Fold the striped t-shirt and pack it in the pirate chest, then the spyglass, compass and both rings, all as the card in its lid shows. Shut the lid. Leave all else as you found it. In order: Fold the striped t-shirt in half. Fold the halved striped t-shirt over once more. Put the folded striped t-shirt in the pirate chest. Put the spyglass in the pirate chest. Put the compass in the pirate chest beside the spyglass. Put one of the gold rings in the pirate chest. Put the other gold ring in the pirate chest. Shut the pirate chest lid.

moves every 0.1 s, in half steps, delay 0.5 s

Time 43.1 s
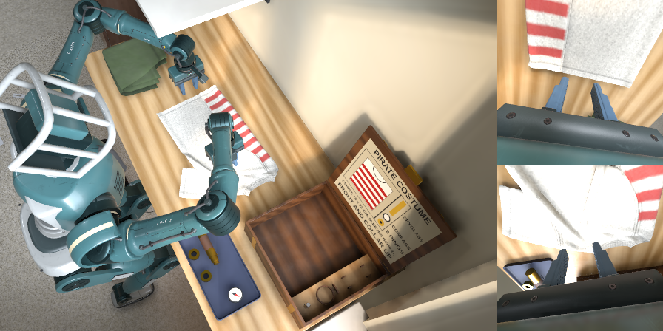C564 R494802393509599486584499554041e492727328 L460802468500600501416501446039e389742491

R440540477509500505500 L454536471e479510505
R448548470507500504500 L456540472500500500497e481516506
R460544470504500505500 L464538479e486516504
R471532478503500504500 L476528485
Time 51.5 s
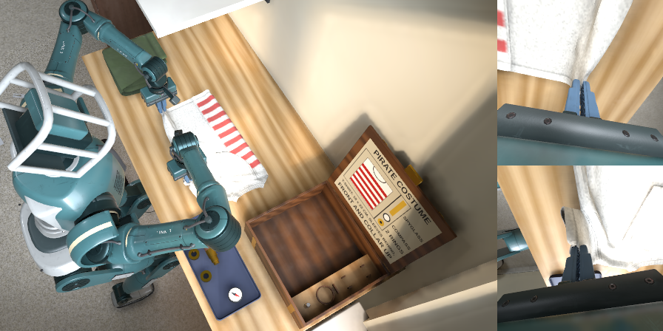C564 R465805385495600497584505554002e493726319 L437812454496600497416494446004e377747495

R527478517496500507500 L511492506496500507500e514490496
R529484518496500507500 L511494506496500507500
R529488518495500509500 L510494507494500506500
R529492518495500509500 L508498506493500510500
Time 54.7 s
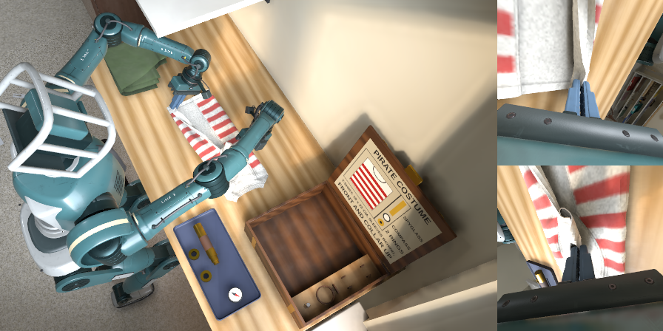C564 R504814410456585472571553546002e486758364 L446816459451582469431442456004e401753489

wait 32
R495494497499500502500 L498498499498500504500
R491488495 L496498498496500507500
R490490493 L496500498496500507500
R490496493 L498502499496500507500
R489504494 L498502499494500506500
R489510494 L498504499495500504500
R493510496 L498504499498500504500
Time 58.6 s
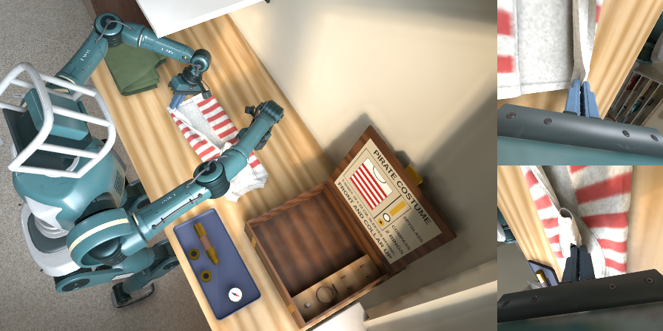C564 R504813409455585471571553546002e487758363 L446816459450581468432441456004e401753489

hold
L500500500
hold
hold
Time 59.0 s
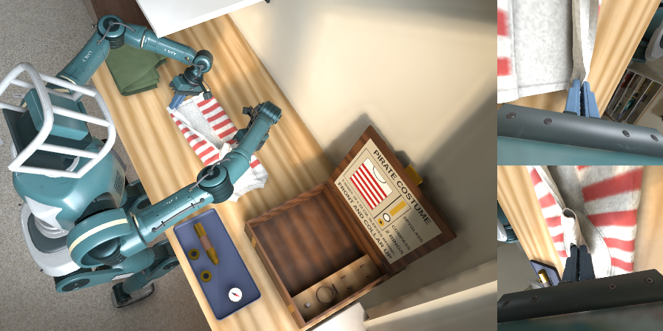C564 R502813408455585471571553546002e489755359 L445816459447577466435437458004e403754488

R502498501500500500510 L502498501500500500510
R505496503500500500513 L504496502500500500511
R505496503 L505494503
R504496505500500500510 L505494503500500500508
R504496505 L505494503
R504496505500500500508 L504496502500500500507
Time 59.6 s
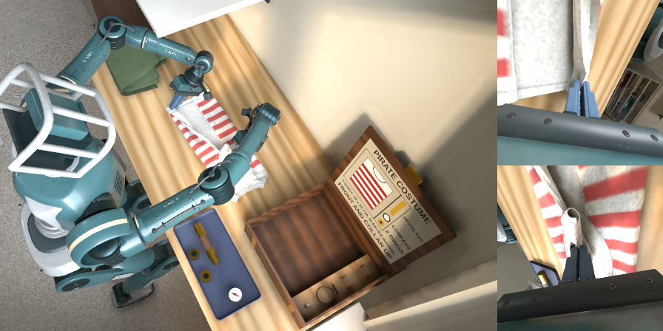C564 R501814408455585472571553546002e490755358 L445816459446577466436436458004e403755488

R505496503 L504496502
R505496503 L504496502
hold
L502500501
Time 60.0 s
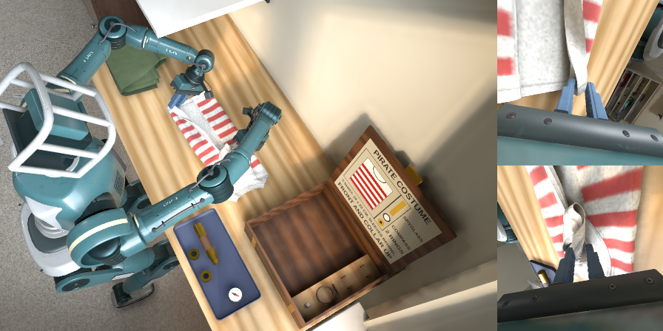C564 R502813408455585472571553546023e489756359 L446815459446577466436436458023e404754488

hold
hold
hold
R507494504503500495500 L506496506501500498503e504492497
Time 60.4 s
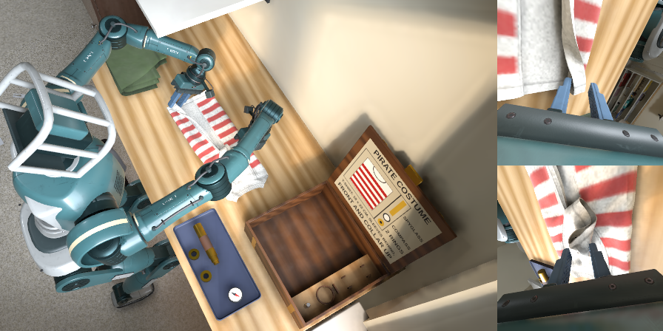C564 R503812409455585472571553546031e488756362 L447814460446577466436436458030e405754487

R516486508505500491504 L515492510502500496505e507490495
R523478512507500486500 L524486515504500493500e510490494
R524476515510500485504 L527484517506500492506e508488493
R519474512511500483500 L526480516509500487500e502482496
R511474508511500483500 L524480515510500485500
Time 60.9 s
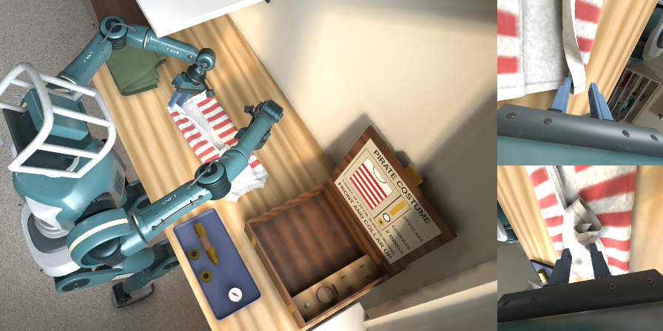C564 R503812409455585472571553546031e487756362 L447814460446577466436436458030e405754487

R509472505512500481500 L522478514510500481500
R507472504512500481500 L520476513510500481503
R505474503509500482500 L519474512513500480500
R505474503509500482503e502458470 L517474511513500480500
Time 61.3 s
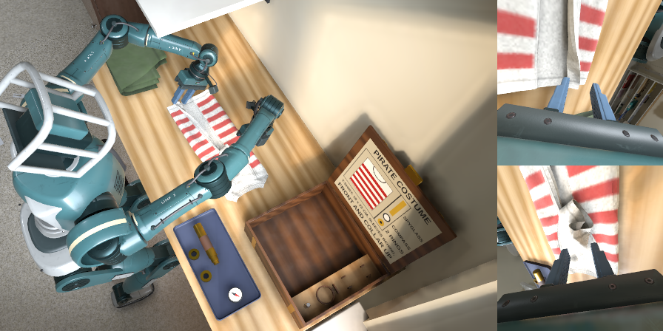C564 R507808412463590476575544549036e487752361 L452812463449580468433440457036e407752486

R505474503511500483500 L515470510512500481500
R505472503511500483504 L511470508512500481500
R505478503509500487500 L509474505510500485500
R504484502506500489500 L505480503507500488500
